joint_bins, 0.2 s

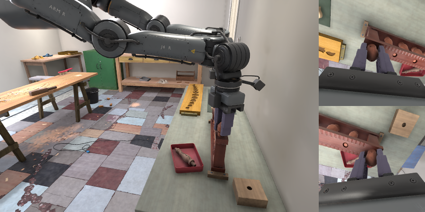R joints 50 -14 -5 36 67 -84 98, 629 -150 845, 0 0 -100, 48 -87 0, 25. L joints 57 3 -19 30 -73 -72 -91, 632 160 844, 0 0 -100, 16 -99 0, 25. Torso joints 770. Base. Camera 570 -662 1123, -23 89 -38, 97 24 -3

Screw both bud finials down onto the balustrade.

128 128 128 128 128 128 128 121 128 128 128 128 128 128 128 126 128 128 128 128
